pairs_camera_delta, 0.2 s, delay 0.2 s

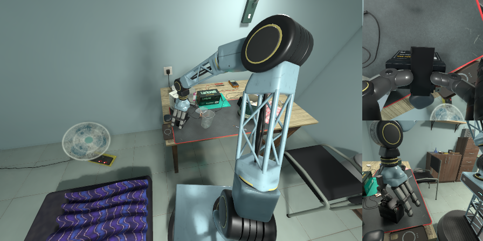R 13 -28 911, 0 67 74, -45 66 -60, 28, tips 0 -28 158, 30 107 171, 0 23 160, -30 100 174. Base. Head 2 48. Camera 1498, 0 -67 -74

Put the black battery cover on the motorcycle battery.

position x=-1 y=-1 z=-1 rotation rx=+0.0 ry=+0.2 rz=+0.0 grip=-15 thumb thumb_x=+0 thumb_y=+4 thumb_z=-1 index index_x=+0 index_y=+4 index_z=-3 middle middle_x=+0 middle_y=-5 middle_z=-2 ring ring_x=+0 ring_y=+0 ring_z=+0 | base forward=+0 left=+0 turn_left=+0.0 | head pan=+0.1 tilt=+0.0
